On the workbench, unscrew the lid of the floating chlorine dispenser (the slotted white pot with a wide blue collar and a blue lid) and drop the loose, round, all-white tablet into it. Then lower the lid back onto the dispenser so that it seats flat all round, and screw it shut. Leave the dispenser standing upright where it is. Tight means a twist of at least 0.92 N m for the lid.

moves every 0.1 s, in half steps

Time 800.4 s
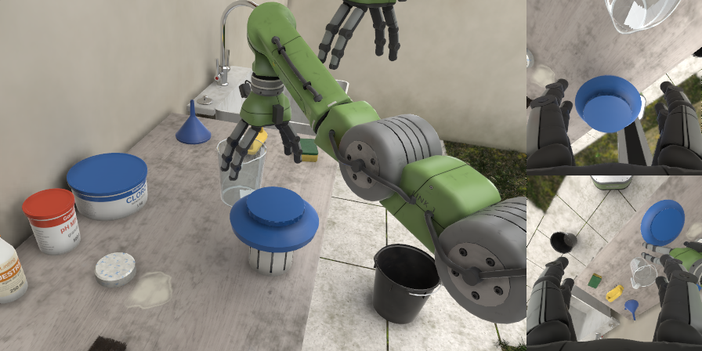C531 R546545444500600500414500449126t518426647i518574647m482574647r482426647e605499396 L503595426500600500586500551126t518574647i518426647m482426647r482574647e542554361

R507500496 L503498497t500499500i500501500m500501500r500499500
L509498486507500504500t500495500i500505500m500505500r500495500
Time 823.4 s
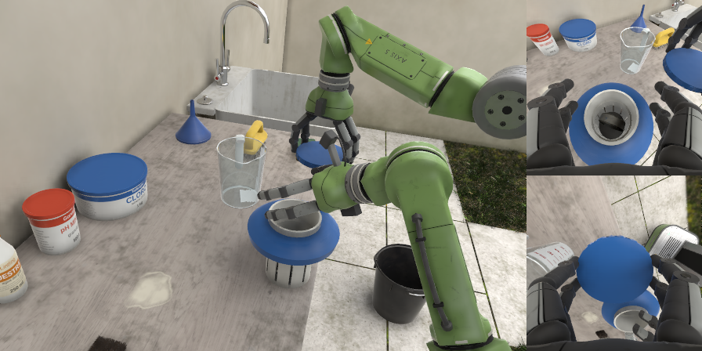C531 R536598443500600499582500443097t519445647i518558647m482560647r482441647e598546397 L519596401446556563576500565116t518566646i518434647m482435647r482565647e575610308

Ri503436484m503433485r503567484 L563496421515500513500
Ri503436484m503433485r503567484 L567518417521500519500
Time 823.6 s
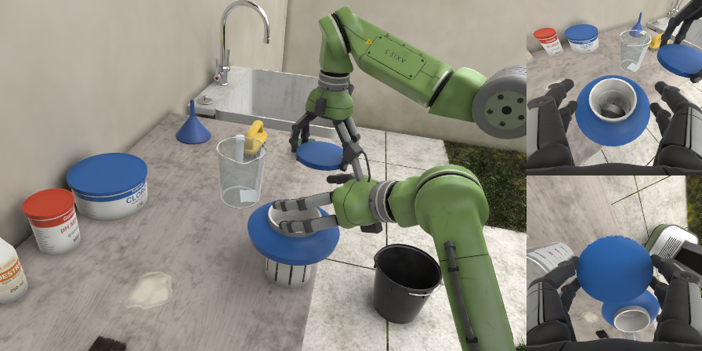C531 R536598443500600499582500443097t519445647i518558648m482560647r482441647e598546397 L526596392443549566576500565116t518566646i518434647m482434647r482566646e580612296

Ri503436484m503433485r503567484 L563546424525498521500
Ri503436484m503433485r503567484 L557568438526498522500
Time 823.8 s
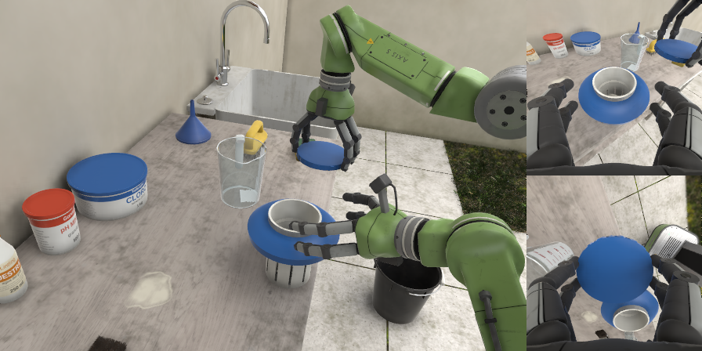C531 R536598443500600500582500443097t519445647i518558647m482560647r482441647e598546397 L532602384439538569575500566116t518566646i518434647m482434647r482566646e584612278

Ri503436484m503433485r503567484 L545586455528500523500
Ri503436484m503433485r503567484 L535598470528502523500
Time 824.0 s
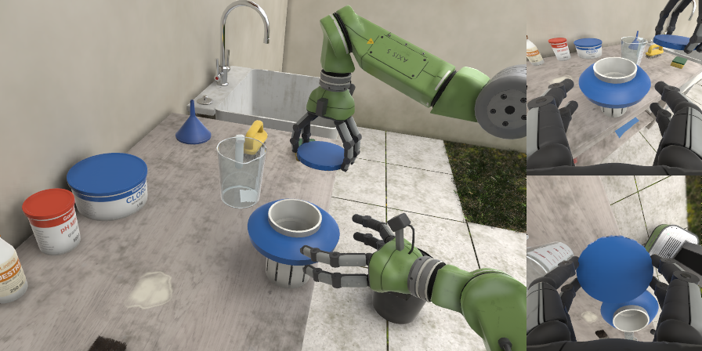C531 R536598443500600500582500443097t519445647i518558647m482560647r482441647e598546397 L536611380436526572575500567116t518566646i518434647m482434647r482566646e584609262

Ri503436484m503433485r503567484 L522596488523504522500
Ri503436484m503433485r503567484 L508584503519504518500
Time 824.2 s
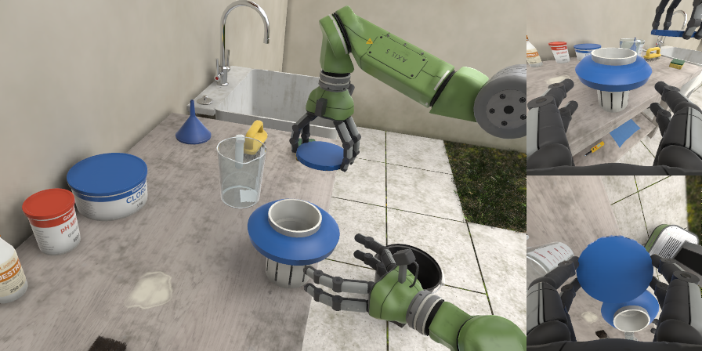C531 R536598443500600500582500443097t519445647i518558647m482560647r482441647e598546397 L538620380435515575576501566116t518566646i518434647m482434647r482566646e581607256

Ri503436484m503433485r503567484 L495564510515502513500
Ri503436484m503433485r503567484 L488542514512500510500
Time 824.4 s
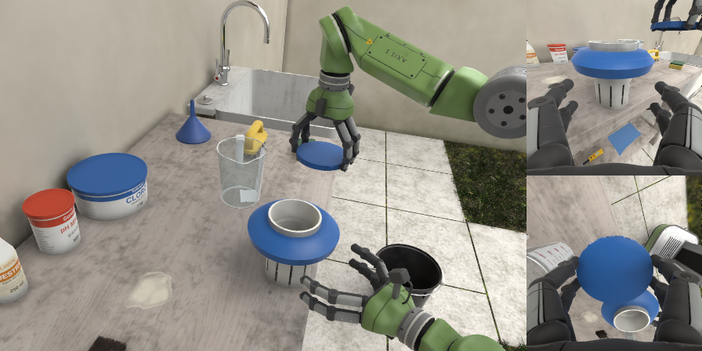C531 R536598443500600500582500443097t519445647i518558647m482560647r482441647e598546397 L536626381435509575576501565116t518566646i518434647m482434647r482566646e582608257

Ri503436484m503433485r503567484 L490522512508500506500
Ri503436484m503433485r503567484 L494508505
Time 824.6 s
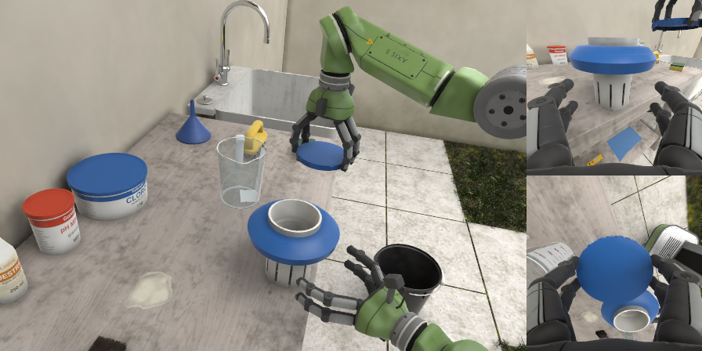C531 R536598443500600500582500443097t519445647i518558647m482560647r482441647e598546397 L535628382435506576576500565116t518566646i518434647m482434647r482566646e583610259

Ri503436484m503433485r503567484
Ri503436484m503433485r503567484
Ri503436484m503433485r503567484 Lt500499500r500499500
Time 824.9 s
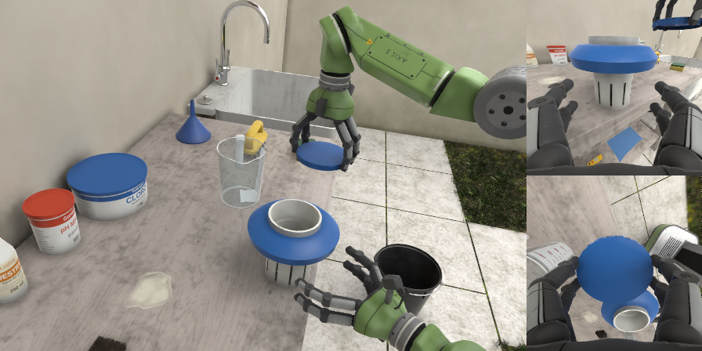C531 R536598443500600500582500443097t519445647i518558647m482560647r482441647e598546397 L535628382435506576576500565116t518566646i518434647m482434647r482566646e584610259

R495500474i503436484m503433485r503567484 L487500515t500494500i500504499m500505500r500494500
R481504436i503436484m503433485r503567484 L462502541
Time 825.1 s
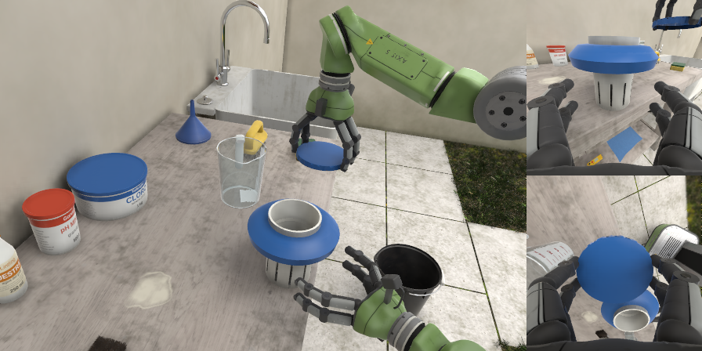C531 R536598443500600500582500442097t519445647i518558647m482560647r482441647e597548397 L535628383435506576576500565115t518565646i518434647m482435647r482565646e584610261

R469506409i503436484m503433485r503567484 L445502558i500504500r500495500
R465506401i503436484m503433485r503567484 L443500562t500498500i500505500m500504500r500495500
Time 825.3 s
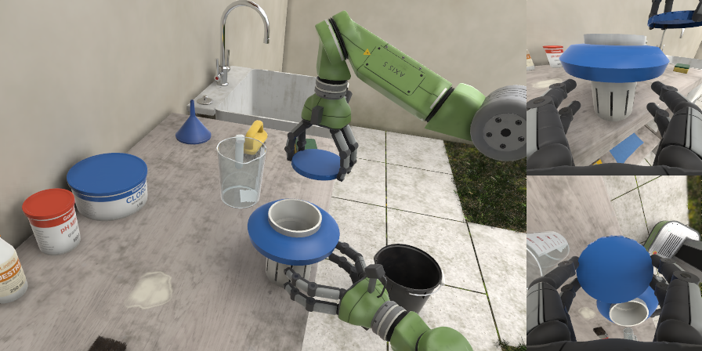C531 R533599435500600500582500443097t519445647i518558647m482560647r482441647e596554392 L530629388435505576576500565107t518561646i518438646m482439647r482561646e587613268

R465506401i503436484m503433485r503567484 L455500551i500506500m500504500r500494500
R467506401i503436484m503433485r503567484 L471500536t500498500m500505500r500494500
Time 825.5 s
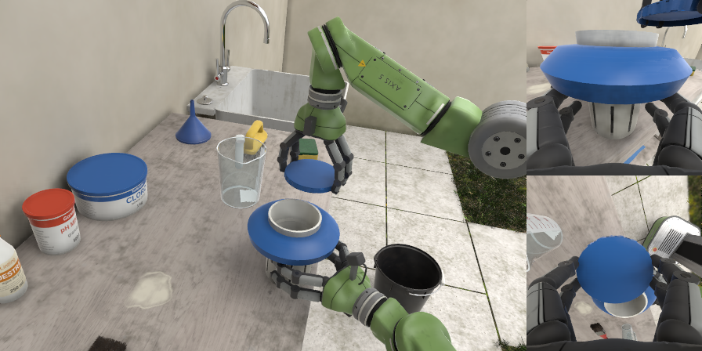C531 R528600422500600500582500443097t519445647i518558647m482560647r482441647e594558386 L522629396435505576576500565102t518559646i518441647m482441647r482557646e587615275

R470506407i503436485m503433485r503567484 L485500519t500497500i500505500m500505500r500494500
R473506416i503436485m503433485r503567484 Lt500497500i500506500m500505500r500494500
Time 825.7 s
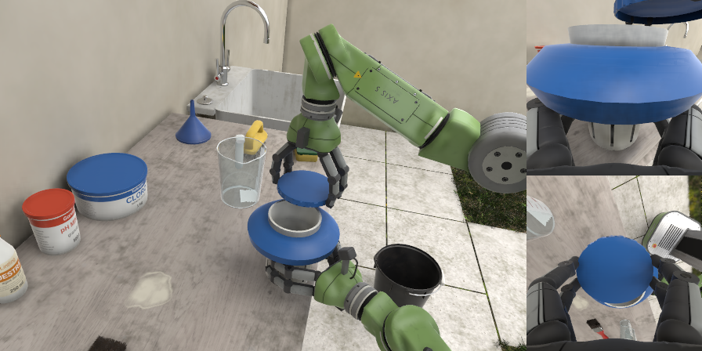C531 R524601412500600500582500443097t519445647i518558648m482560647r482441647e592561381 L520629398435505576576500565098t518558646i518444646m482444647r482554646e586616278

R478506430i503436484m503433485r503567484 L503498500t500497500i500506500m500505500r500499500
R485508446i503436484m503433485r503567484 Lt500496500i500506500m500505500
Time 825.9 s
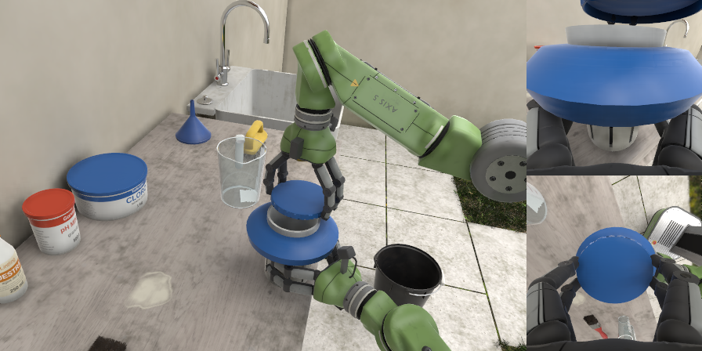C531 R521601404500600500582500443097t519445647i518558648m482560647r482441647e590561377 L520629398435505576576500565093t518556646i518447646m482447647r482553646e586616278

R492506466i503436484m503433485r503567484 Lt500496500i500500501m500499500
R499502487i503436485m503433485r503567484 Lt500498500i500499500m500499500
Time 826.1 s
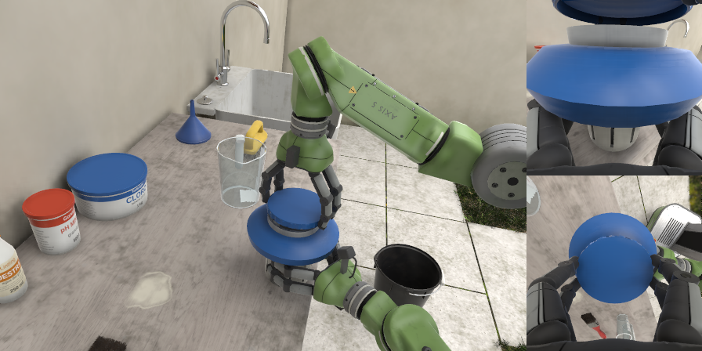C531 R520602400500600500582500443097t519445647i518558647m482560647r482441647e590562375 L520629398435506576576500565091t518554646i518447646m482448647r482554646e586616278

Ri503436485m503433485r503567484 Lt500483500i500528498m500527498r500472499
Ri503436484m503433485r503567484 Lt500466497i500553488m500551489r500449490
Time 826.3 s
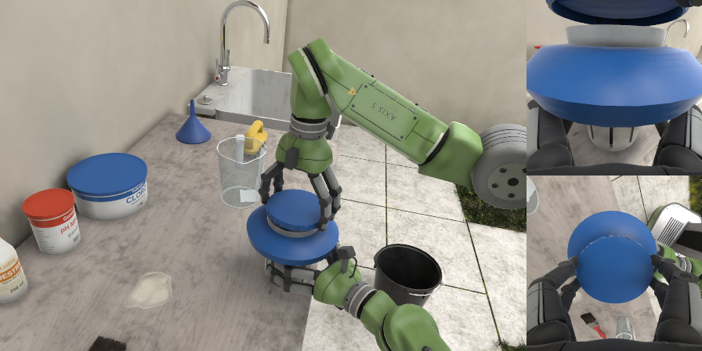C531 R520603400500600500582500443097t519445647i518558648m482560647r482441647e590562375 L520629398435506576576500565089t518552646i518448647m482448647r482552646e586616278

Ri503436484m503433485r503567484 Lt500454490i500566476m500565477r500436478
Ri503436484m503433485r503567484 Li500564477m500563478r500436478
Ri503436485m503433485r503567484
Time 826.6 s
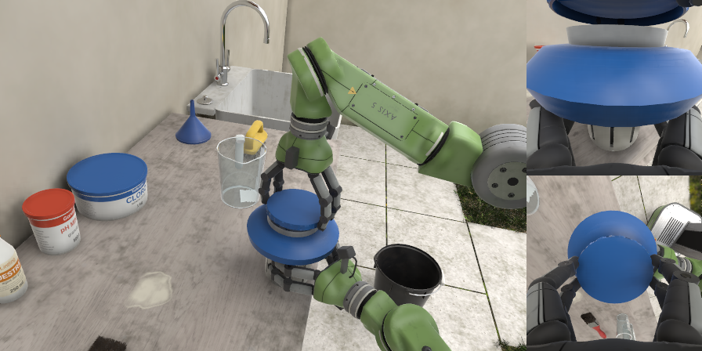C531 R520603400500600500582500443097t519445647i518558647m482560647r482441647e590562375 L520629398435506576576500565086t518552646i518450646m482450647r482551646e586616278

Ri503436485m503433485r503567484
Ri503436484m503433485r503567484
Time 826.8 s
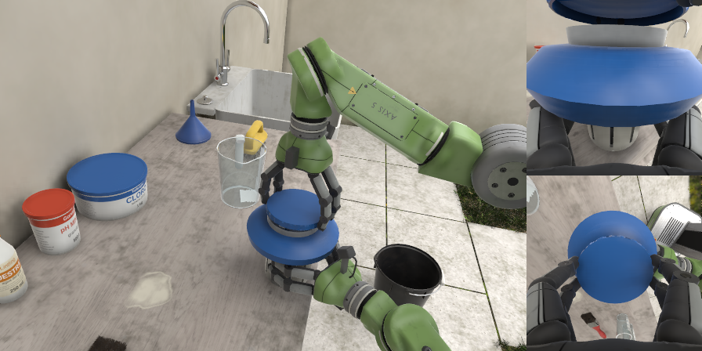C531 R520603400500600500582500443097t519445647i518558648m482560647r482441647e590562375 L520629398435506576576500565086t518551646i518450646m482450647r482551646e586616278

Ri503436484m503433485r503567484
Ri503436485m503433485r503567484
Ri503436485m503433485r503567484
Ri503436485m503433485r503567484
R509496497i503436484m503433485r503567484
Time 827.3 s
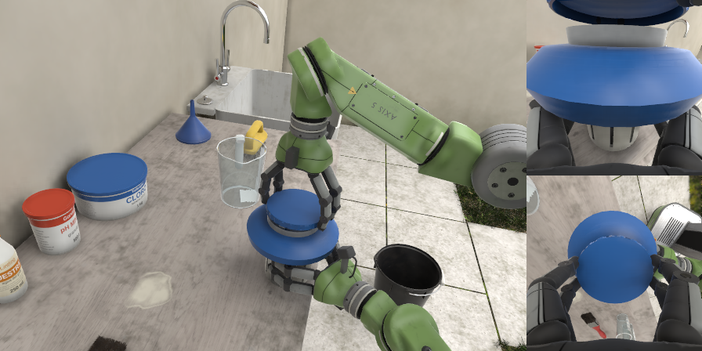C531 R520603400500600500582500443097t519445647i518558648m482560647r482441647e590562375 L520629398435506576576500565086t518551646i518450646m482450647r482551646e586616278

Ri503436484m503433485r503567484
Ri503436485m503433485r503567484
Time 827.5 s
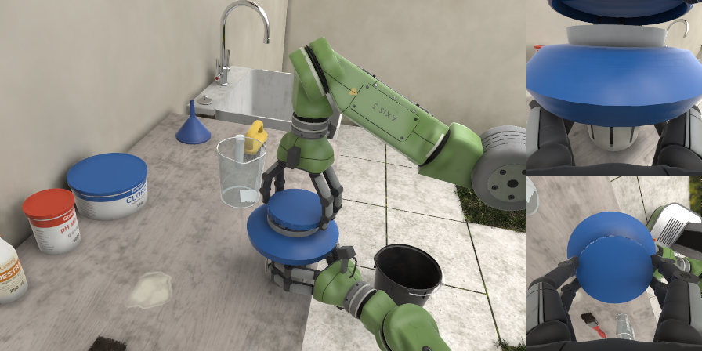C531 R520602400500600500582500443097t519445647i518558648m482560647r482441647e590563375 L520629398435506576576500565086t518551646i518450646m482450647r482551646e586616278

Ri503436485m503433485r503567484
Ri503436485m503433485r503567484
Ri503436484m503433485r503567484
R499504501i503436485m503433485r503567484
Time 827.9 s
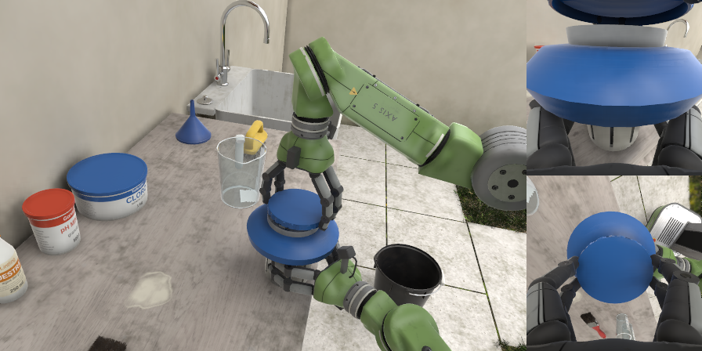C531 R520602400500600500582500443097t519445647i518558648m482560647r482441647e590562375 L520629398435506576576500565086t518551646i518450646m482450647r482551646e586616278

R496510504i503436485m503433485r503567484
R496514504i503436485m503433485r503567484
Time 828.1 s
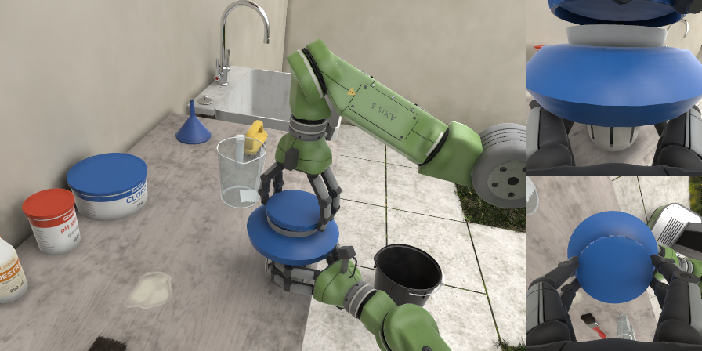C531 R520604400500600499582499443097t519445647i518558648m482560647r482441647e589561375 L520629398435506576576500565086t518551646i518450646m482450647r482551646e586616278

R501516501i503436485m503433485r503567484
R504516499i503436485m503433485r503567484
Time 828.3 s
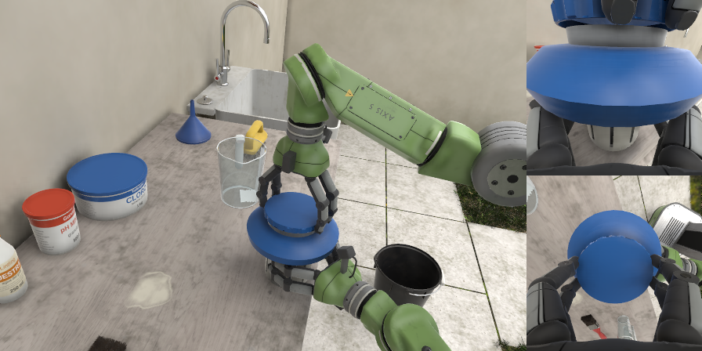C531 R519605401500600499582499443097t519445647i518558648m482560647r482441647e589561375 L520629398435506576576500565086t518551646i518450646m482450647r482551646e586616278

R504514499i503436485m503433485r503567484
R503506500i503436485m503433485r503567484
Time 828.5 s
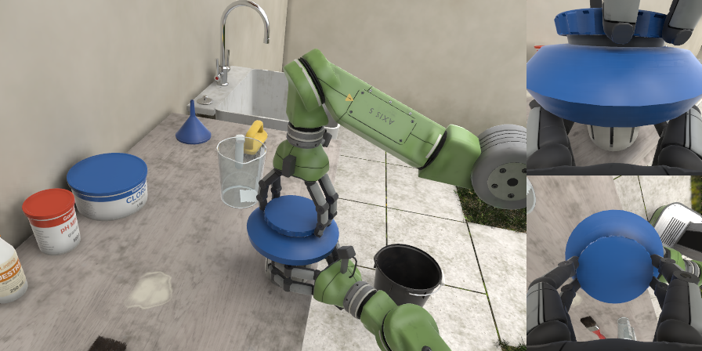C531 R519607401500600500582500443097t519445647i518558648m482560647r482441647e590562375 L520629398435506576576500565086t518551646i518450646m482450647r482551646e586616278

R504502499500504500500i503436485m503433485r503567484
R504502499500522500500i503436484m503433485r503567484
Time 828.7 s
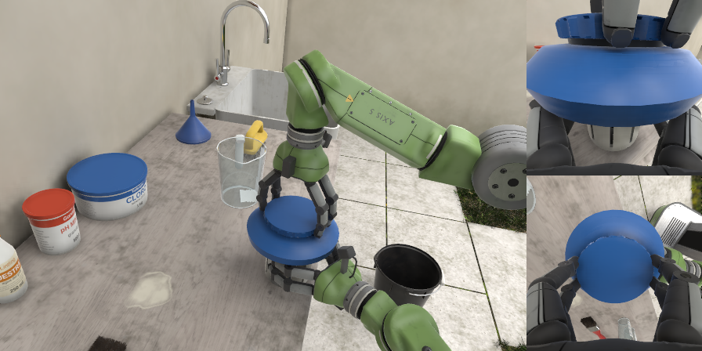C531 R519607401500600500581500442097t519445647i518558648m482560647r482441647e590562375 L520629398435506576576500565086t518551646i518450646m482450647r482551646e586616278

R506502497500544500500i503436485m503433485r503567484
R506502497500572500500i503436485m503433485r503567484
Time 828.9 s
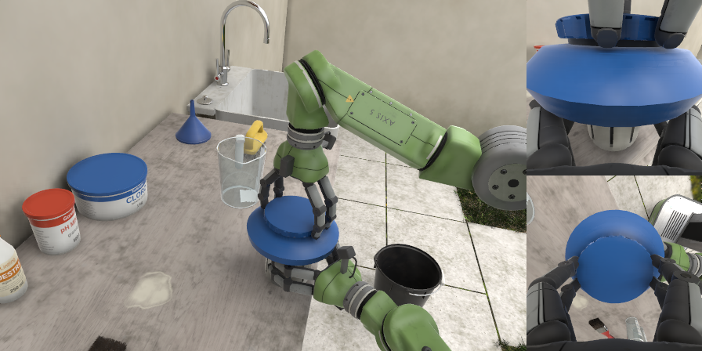C531 R519607401500600500572500431097t519445647i518558647m482560647r482441647e590563375 L520629398435506576576500565086t518551646i518450646m482450647r482551646e586616278

R506502497499594501500i503436485m503433485r503567484
R507502496499604501500i503436485m503433485r503567484
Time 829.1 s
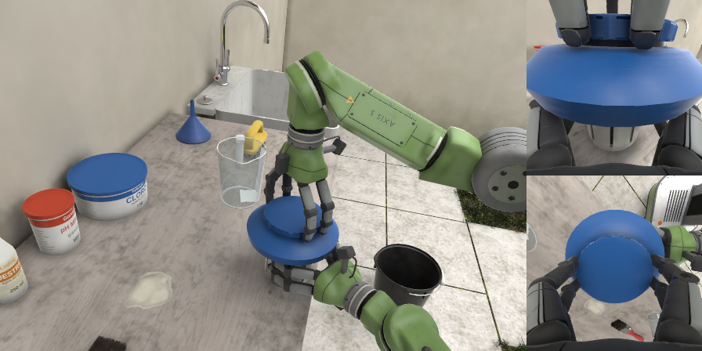C531 R519607401500600500554500416097t519445647i518558647m482560647r482441647e590563375 L520629398435506576576500565086t518551646i518450646m482450647r482551646e586616278

R507502496500606500500i503436485m503433485r503567484
R504502496500606500500i503436485m503433485r503567484
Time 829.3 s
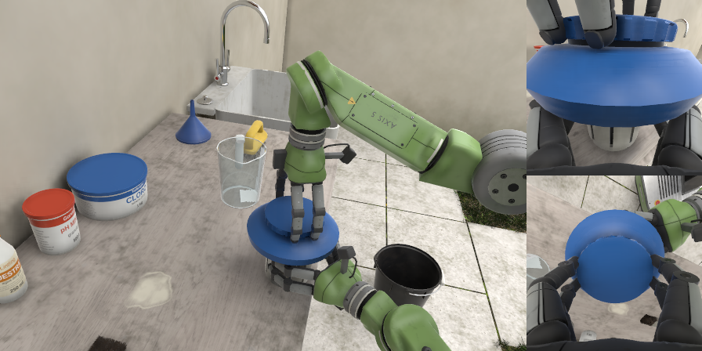C531 R520607400500600500510500400097t519445647i518558647m482560647r482441647e590564374 L520629398435506576576500565086t518551646i518450646m482450647r482551646e586616278

R504502496500602500500i503436485m503433485r503567484
R504502496500592500500i503436485m503433485r503567484
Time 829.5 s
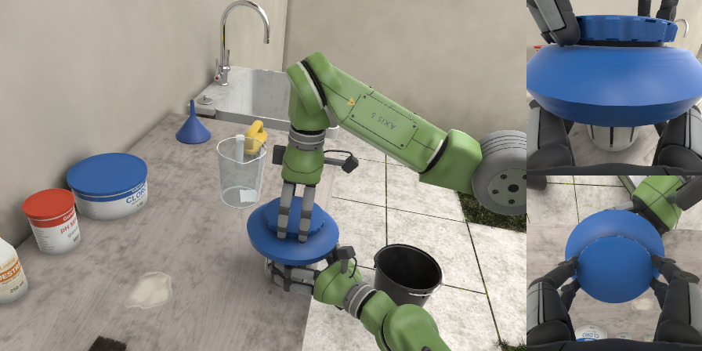C531 R520608400500600500473500404097t519445647i518558647m482560647r482441647e590564374 L520629398435506576576500565086t518551646i518450646m482450647r482551646e586616278

R504502496499580501500i503436485m503433485r503567484
R504502496499564501500i503436485m503433485r503567484
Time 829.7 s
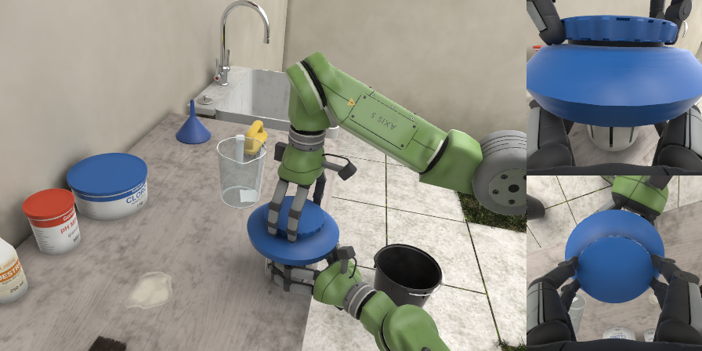C531 R520608400500600500453500412097t518445647i518558647m482560647r482441647e590564374 L520629398436506576576500565086t518551646i518450647m482450647r482551646e587616278

R504502499500550500500i503436485m503433485r503567484
R504502499500532500500i503436485m503433485r503567484
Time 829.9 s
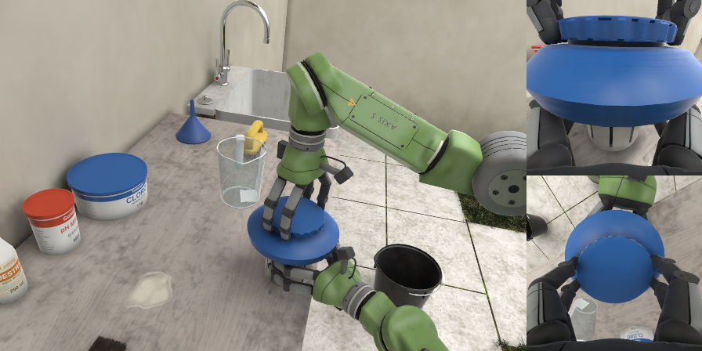C531 R520608399500600500435500424097t518445647i518557648m482560647r482441647e590564374 L520629398437506577577500563085t518551646i518449647m482450647r482550646e587616278

R504502499i503436485m503433485r503567484
Ri503436485m503433485r503567484 Lt500457491i500565476m500565476r500438479
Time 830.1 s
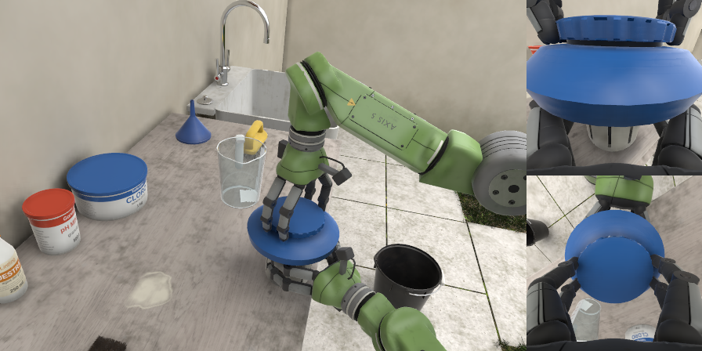C531 R520608399500600500433500426097t518445647i518557648m482560647r482441647e590564374 L520629398438505578579500562085t518550646i518449647m482449647r482550646e587616278

Ri503436485m503433485r503567484
Rt500538496i503447491m503444492r503556491
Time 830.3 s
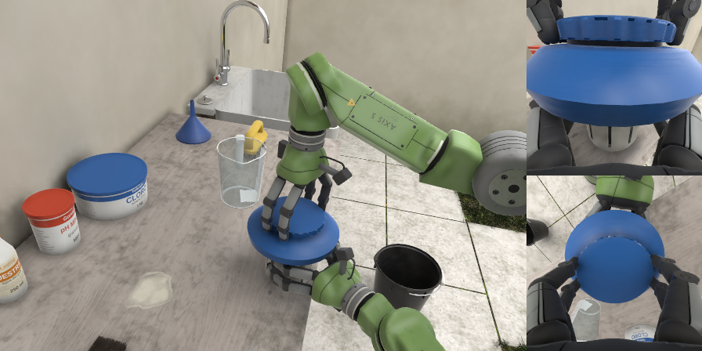C531 R520608399500600500433500426097t518445647i518558648m482560647r482441647e590564374 L520629398438505579579500562085t518550646i518449647m482449647r482550646e587616278

R504500499500504500500t500514501i501479501m501478502r501522501
R504500499500494500500t500499500i500500501m500501500r500499500
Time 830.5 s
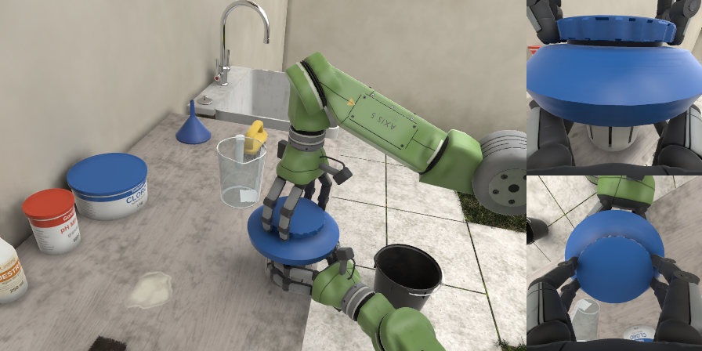C531 R520608399500600500435500424099t518444647i518558647m482561648r482441647e590564374 L520629398438505578578500562086t518550646i518449647m482449647r482550646e587616278

R504500499500496500500t500499500i500501500
R504498499t500499499i500501500m500501500r500499500
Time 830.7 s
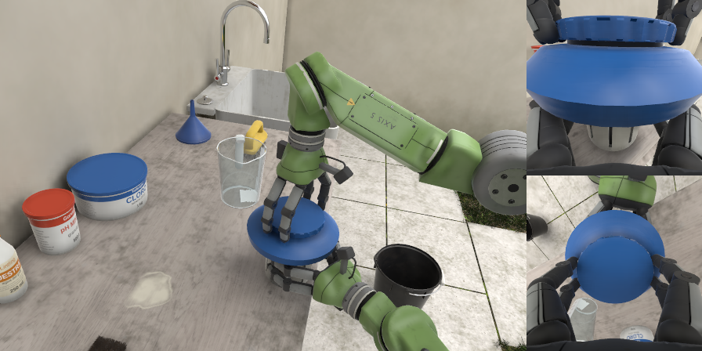C531 R520608399500600500437500422102t518442647i518560648m482563647r482439647e590564374 L520629398436506577577500564086t518550646i518449647m482449647r482550646e587616278

Rt500498500i500501500m500501501r500499501
Rt500495500i500504501m500504501r500495501
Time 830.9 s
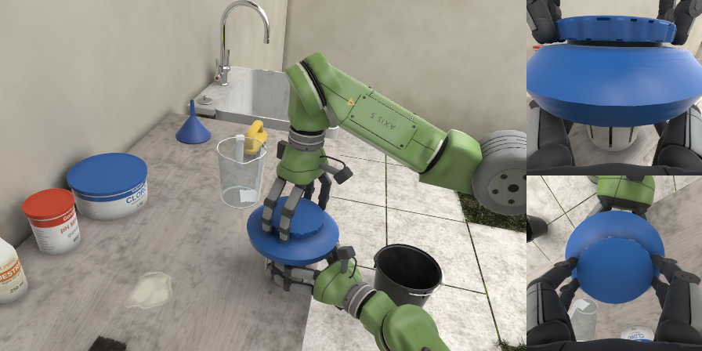C531 R520608399500600500436500423103t518441647i518561647m482564647r482438647e590564374 L520629398436506576576500564086t518550646i518449647m482449647r482550646e587616278

R504492499t500488500i500512500m500510500r500490500
R504482499t500491500i500511499r500492499
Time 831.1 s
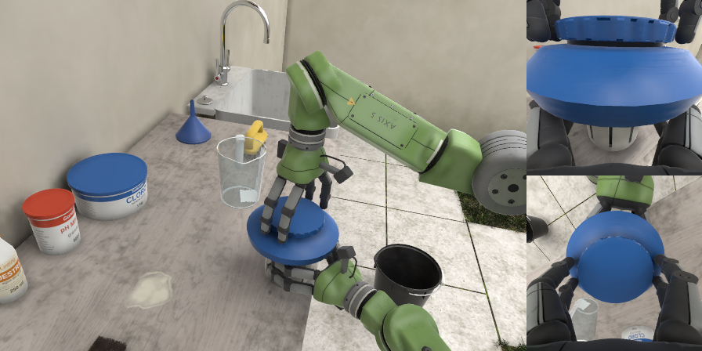C531 R520607399500600500436500423120t518433647i518569648m482571648r482431648e590564374 L520629398435506576576500565086t518550646i518449647m482449647r482550646e586616278

R504460502501500501500i500505499m500504499r500497499
R507438507i500498499m500498499r500501499 L503496500
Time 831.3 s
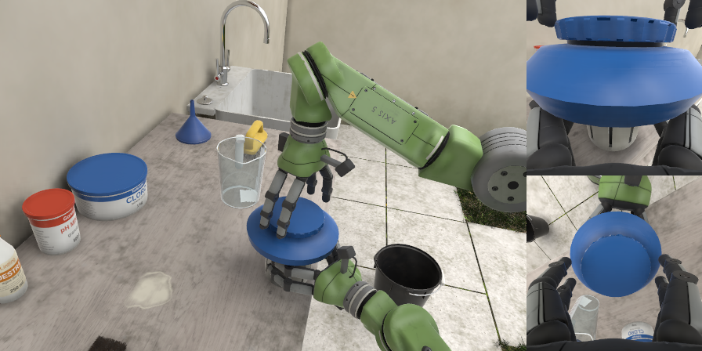C531 R520602400500600500436500423125t518431647i518571647m482572647r482430647e590563374 L520629398435506576576500565086t518550646i518449647m482449647r482550646e586616278

R524442535m500496500 L497486506
R542462565 L490474512
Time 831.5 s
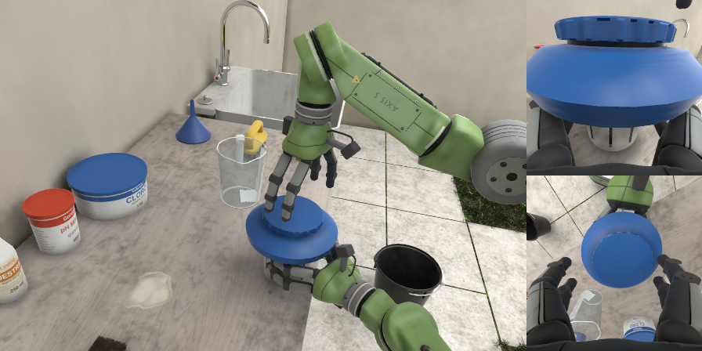C531 R521597402500600501436500423123t518431647i518569647m482570647r482431647e590561376 L520628399435506576576500565086t518550646i518449647m482449647r482550646e586616279

R554482586m500499500 L472476529
R558490594 L458492543
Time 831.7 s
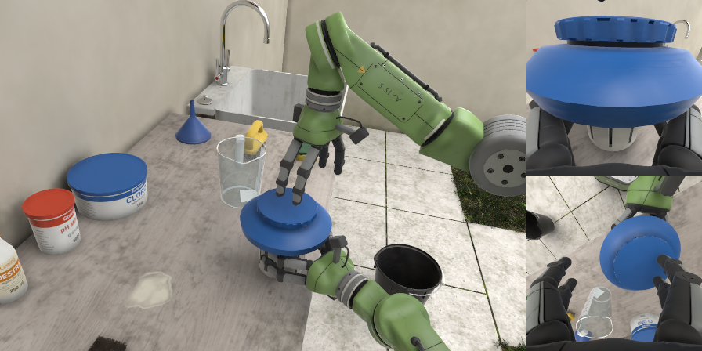C531 R528595414500600500436500423122t518431647i518569647m482569647r482431646e592561381 L516626402435506576576500565086t518550646i518449647m482449647r482550646e586616282

R560496595 L466508534
R558496594e531480550 L487516515e494504520
